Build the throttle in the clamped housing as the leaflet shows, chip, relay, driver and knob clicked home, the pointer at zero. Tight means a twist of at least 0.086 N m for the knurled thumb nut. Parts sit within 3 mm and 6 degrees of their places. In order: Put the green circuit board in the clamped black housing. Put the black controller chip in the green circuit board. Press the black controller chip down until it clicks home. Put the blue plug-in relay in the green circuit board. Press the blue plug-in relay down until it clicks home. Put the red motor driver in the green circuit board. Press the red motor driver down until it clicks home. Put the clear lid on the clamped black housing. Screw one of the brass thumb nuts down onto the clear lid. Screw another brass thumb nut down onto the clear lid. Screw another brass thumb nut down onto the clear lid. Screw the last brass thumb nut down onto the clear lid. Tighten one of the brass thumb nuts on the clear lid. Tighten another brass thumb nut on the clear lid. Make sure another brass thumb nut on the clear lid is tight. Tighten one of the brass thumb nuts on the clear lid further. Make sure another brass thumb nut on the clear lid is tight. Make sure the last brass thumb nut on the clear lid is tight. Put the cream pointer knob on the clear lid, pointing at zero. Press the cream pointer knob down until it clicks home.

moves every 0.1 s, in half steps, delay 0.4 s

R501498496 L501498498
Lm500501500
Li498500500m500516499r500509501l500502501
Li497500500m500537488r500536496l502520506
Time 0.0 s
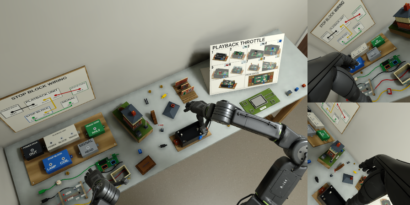C561 R546761376500600500437500578081t513490603i518589604m503590605r489590602l476588586e630730331 L452786317500600500563500423081t513510603i518411604m503410605r489410602l476412586e443736226

Li496500500m501546468r502553473l505545497
Li497500500m502534464r502542457l506551473
Lm501514474r502518463l503530461
Lr501503482l502509469
Lm500501494l500500489
Lr500500496l500500496
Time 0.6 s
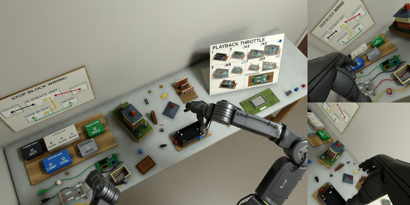C561 R546761376500600500437500578081t513490603i518589604m503590605r489590602l476588586e630730331 L452786317500600500563500423064t513510603i514411604m504456583r490458586l480448588e443736226

R503498499
R508498501
R517498506502504501500e508502494
R530496510501506503500e518504489
R546496515501508504500e526508483
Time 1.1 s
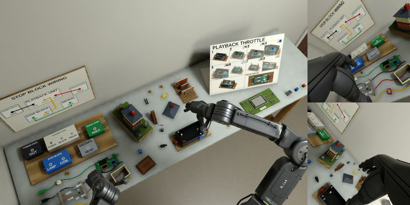C561 R546761376500600500437500578081t513490603i518589604m503590605r489590602l476588586e630730331 L452786317500600500563500423061t513511603i513411604m505464563r492467557l482468551e443736226

R560496517501510504500e536514480
R571500521500510506500e543520478 L501500496
R581504522500512506500e548528476
R585512522498512508500e552536475
R588520520495510509500e552544475
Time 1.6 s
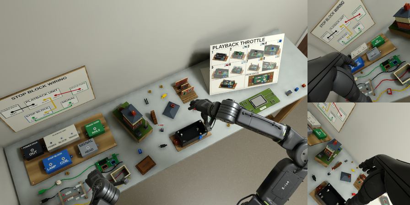C561 R551761378498600500440499580081t513490603i518589604m503590605r489590602l476588586e633731329 L452786317500600500563500423061t513511603i513411604m505464563r492467556l482467550e443736226

R583528517494508513500e552552477
R576538512491504514500e549560480
R563548508491500514500e544570487
R547558505491496516500e535578497
R525564500491490516500e526580504
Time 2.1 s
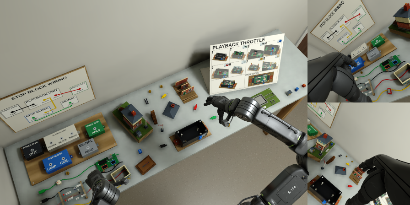C561 R568763383492600499446497584081t513490603i518589604m503590605r489590602l476588586e644738324 L452786317500600500563500423061t513511603i513411604m505464563r492467556l482467550e443736226

R502566494491484516500e514582515
R478562491491478514500e501580528
R458558486492474510500e489576539
R441552481496468507500e479564546
R428542476498464506500e472552548
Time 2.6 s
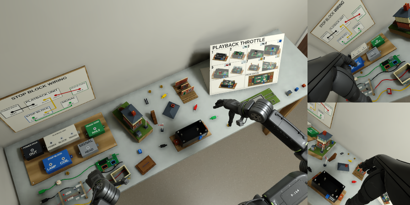C561 R579775385480598492445496583081t513490603i518589604m503590605r489590602l476588586e653753321 L452786317500600500563500423061t513511603i513411604m505464563r492467556l482467550e443736226

R419532471503462503500e465538550
R417522471506462500500
R418514469509462497500e457516549
R424506469512462496500e456500544 Le501496503
R430502469513464492500e458486539 Le501496503
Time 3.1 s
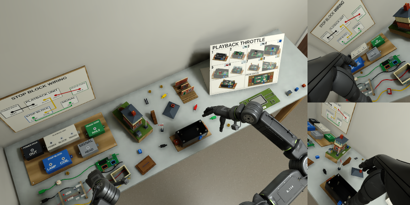C561 R570785383475595483431495572081t513490603i518589604m503590605r489590602l476588586e652768328 L452786317500600500563500423061t513511603i513411604m505464563r492467556l482467550e443736226

R440496470516468489500e457476534
R448492472520470485500e462462527
R461490477520474485500e468458521
R472490482517478487500e474460515
R481490487514484488500e477464511
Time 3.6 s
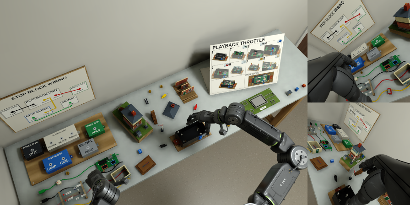C561 R553789377483597484413493548081t513490603i518589604m503590605r489590602l476588586e643771337 L452786317500600500563500423061t513511603i513411604m505464563r492467556l482467550e443736226

R487490489514488490500e483468507
R492492493511490491500e486470504
R494492494509492492500
R497494495506494494500
hold
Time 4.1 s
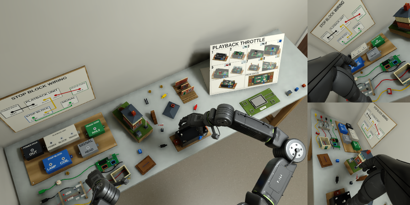C561 R546788373495600494405497532081t513490603i518589604m503590605r489590602l476588586e637764342 L452786317500600500563500423061t513511603i513411604m505464563r492467556l482467550e444736226

hold
hold
R501498498502500501500
Lt500498500i500501500
L499512497500514500500t500493501i500507501
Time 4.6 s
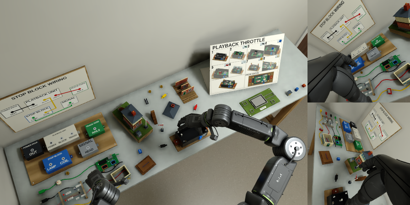C561 R545787373500600499404500527081t513490603i518589604m503590605r489590602l476588586e635760342 L452786317500600500563500423061t513511603i513411604m505464563r492467556l482467550e444736226

L499530497500532500500t500488501i500512501
L498544499500550500500t500485501i500515501
L496550499502560501500t500487500i500514500
L497550497503566499500t500488500i500513500
L497548497503570499500t500496500i500504500
L497546497502570501500t501481497i501517497m500500498r500499498l501500498e481548487
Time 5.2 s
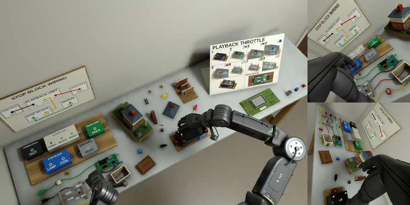C561 R545787373500600500404500527081t513490603i518589604m503590605r489590602l476588586e635760342 L452789317500600499555499416046t513501604i513421605m505464563r492467556l482467550e442738225

L498544499502570501500t500498500i500503500m501500500r500499500l501500500e484544497
L498542499502570501500t500501500i500501500
L498542499500570500500t499504501i499495501m500500501r500500501
L499542497500570500500
L499542497500570500500
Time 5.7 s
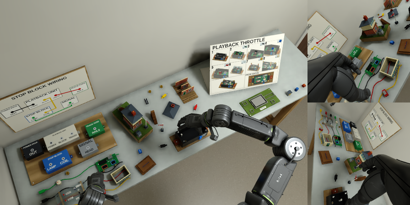C561 R545787373500600500404500527081t513490603i518589604m503590605r489590602l476588586e635760342 L452799317500600500509500400016t513481604i514442604m505464562r492466555l482467549e437749221

L498544499503570499500i500499500
L498544499503570499500
L498548499503570499500e501546542
L498550499502570501500
L498552499502568501500
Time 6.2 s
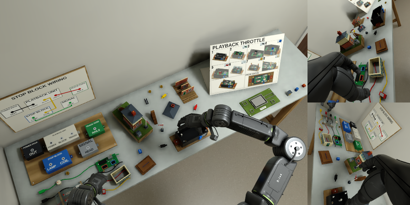C561 R545787373500600500404500527081t513490603i518589604m503590605r489590602l476588586e635760342 L451808317500600499464499407021t512485605i513438605m505464563r492466556l482467550e434759223

L498552499500562500500
L499540497500546500500
hold
L501508496
hold
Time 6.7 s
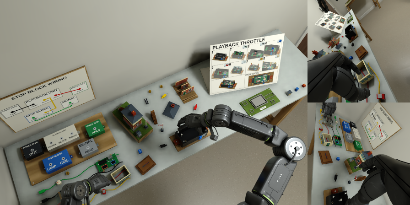C561 R545787373500600500404500527081t513490603i518589604m503590605r489590602l476588586e635760342 L451819318501600500420501440022t512485605i513437605m505464563r492466556l482467550e434769231

hold
hold
hold
hold
hold
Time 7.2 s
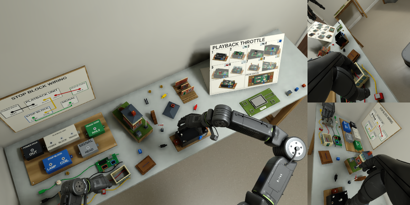C561 R545787373500600500404500527081t513490603i518589604m503590605r489590602l476588586e635760342 L451823318501600500412501453022t512485605i513437605m505464563r492466556l482467550e435773236

L499496496
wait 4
B505497500
B515491500
B526483500
B536476500
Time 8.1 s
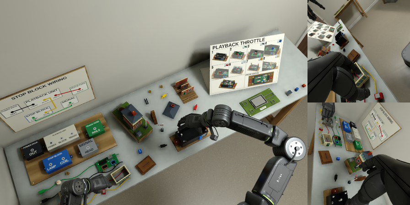C561 R545787373500600500404500527081t513490603i518589604m503590605r489590602l476588586e635760342 L450823318501600500412500453022t512485605i513437605m505464563r492466556l482467550e435773236

B544471500
B548469500
B548469500
B545471500
B539474500
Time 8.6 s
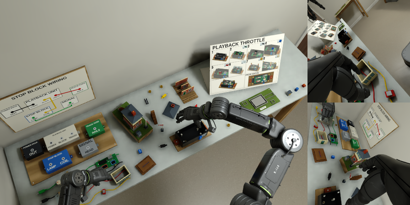C561 R543786384500600500404500527081t513490603i518589604m503590605r489590602l476588586e634759354 L449823329501600500412501453022t512485605i513437605m505464563r492466556l482467550e434773248

B531480500
B521487500
L501498492 B509494500
hold
hold
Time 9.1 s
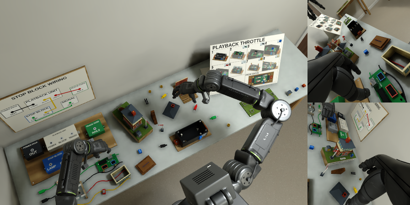C561 R540787416500600500404500527081t513490603i518589604m503590605r489590602l476588586e631760384 L446823360501600500412500453022t512485605i513437605m505464563r492466556l482467550e431773278

hold
hold
hold
hold
hold
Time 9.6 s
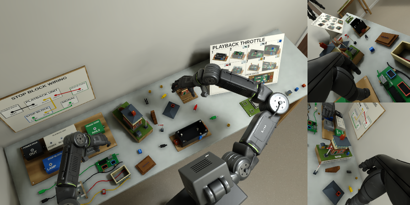C561 R540786421500600500404500527081t513490603i518589604m503590605r489590602l476588586e630760390 L445823365500600500412501453022t512485605i513437605m505464563r492466556l482467550e430773284

hold
hold
hold
hold
hold
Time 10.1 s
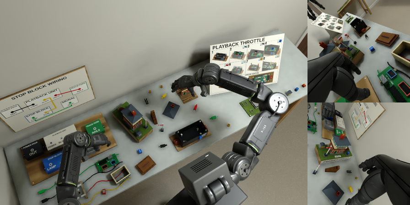C561 R540787422500600500404500527081t513490603i518589604m503590605r489590602l476588586e630760390 L445823366501600500412500453022t512485605i513437605m505464563r492466556l482467550e430773284

L512514489
L523532480
L531554475
L534570473
L526578479
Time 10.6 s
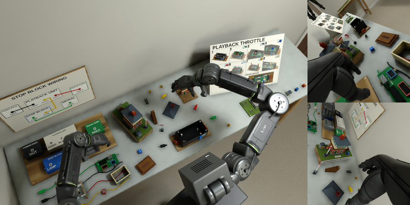C561 R539787421500600500404500527081t513490603i518589604m503590605r489590602l476588586e630760390 L445823366501600500412500453022t512485605i513437605m505464563r492466556l482467550e430773284

L514576488e502528501
L506564494e504526508
L503550497
L501530496
hold
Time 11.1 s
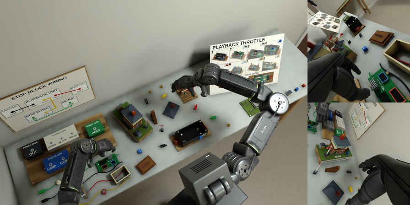C561 R540787421500600500404500527081t513490603i518589604m503590605r489590602l476588586e630760390 L451834362500600500412500453022t512485605i513437605m505464563r492466556l482467550e429778281

hold
L501500498
hold
hold
Lt500494500i500504500
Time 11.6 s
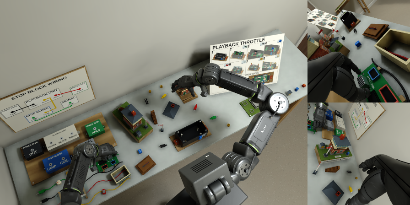C561 R540787421500600500404500527081t513490603i518589604m503590605r489590602l476588586e630759390 L451844362501600500412500453022t512485605i513437605m505464563r492466556l482467550e430782281

hold
Lt500495500i500504500
Lt500495500i500504500
Lt500496500i500504500
Lt500496500i500504500
Lt500496500i500504500
Lt500497499i500502499
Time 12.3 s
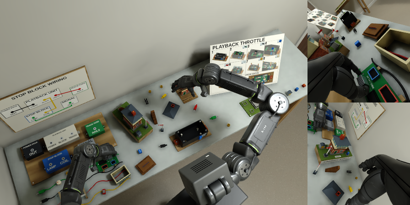C561 R540787421500600500404500527081t513490603i518589604m503590605r489590602l476588586e630759390 L451844362501600500412500453014t513479605i513440605m505464563r492466556l482467550e430782281

Lt501492498i501507498m500500498r500500498l500500499
Lt501488496i501512497m500500497l500500498
Lt501487496i501513497r500500497
Lt501487496i502513496m500500497l501500498
Lr500500498l501500498
Lt501487496m500500497r500500498
Lr500500498l500500498
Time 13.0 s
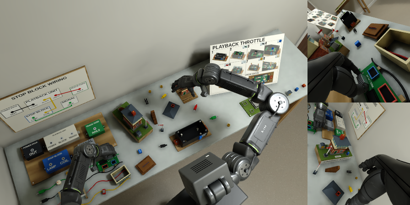C561 R540787421500600500404500527081t513490603i518589604m503590605r489590602l476588586e630759390 L451844362501600500412500453008t513475604i513444605m505464561r492466554l482467549e430782281

hold
L501496498m500500497r500500498l500500498
L501480498
L503460497r500500498l500499498
L511438497
L524422497m500499499r500499499
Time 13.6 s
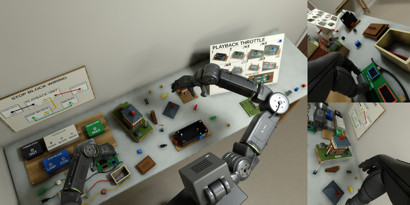C561 R540787421500600500404500527081t513490603i518589604m503590605r489590602l476588586e630759390 L451844362501600500412500453007t513474604i513445605m505464556r492466551l482467546e430782281

L541408497e495452496
L557400493e498444493
L574400480r499499499l500499499
L585410467500500500500
L582434449
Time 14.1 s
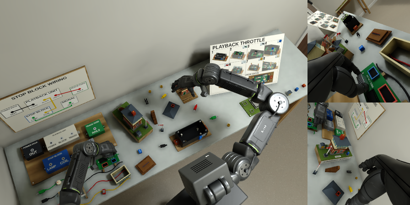C561 R539787421500600500404500527081t513490603i518589604m503590605r489590602l476588586e630759390 L453836362500600500412500453008t513474604i513445605m505463554r492466548l482466544e429778280

L575460438
L560480438
L547492446e496492467
L529498463e499492483
L515500480
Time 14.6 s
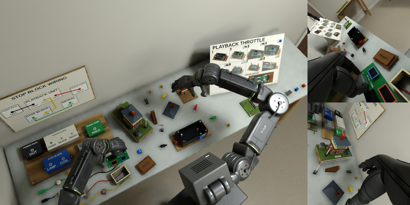C561 R540787421500600500404500527081t513490603i518589604m503590605r489590602l476588586e630760390 L466818358500600500412500453008t513474604i513445605m505463553r491465547l482465543e429768276

hold
hold
hold
hold
B500495500
